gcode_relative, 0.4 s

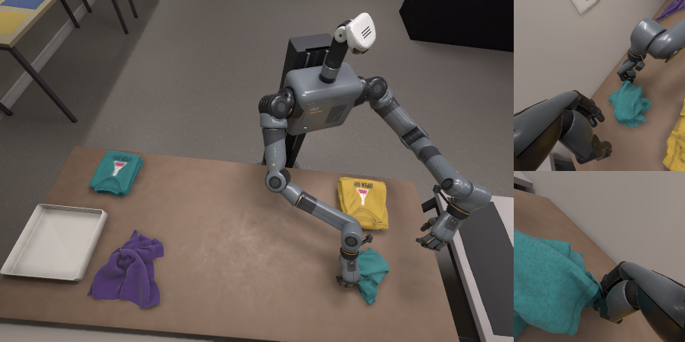R 718 -85 41, 5 -1 -100, 98 -20 5, 0, tips 16 44 121, 25 58 125, 6 59 124, -13 54 121. L 677 202 215, 0 -2 -100, -69 73 -2, 36, tips 17 -20 124, 26 -73 125, 6 -74 124, -15 -74 121. Base. Camera 694 -538 1085, -45 21 -87, 30 95 7

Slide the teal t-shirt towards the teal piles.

T1 G91 G1 X-23.1 Y-29.4 Z65.5 A-1.1 B-6.7 C0.6 S0.0
T1 M100 (ring) 0.1 -0.9 0.0
T2 G91 G1 X0.0 Y0.0 Z0.0 A0.0 B0.0 C0.0 S36.1
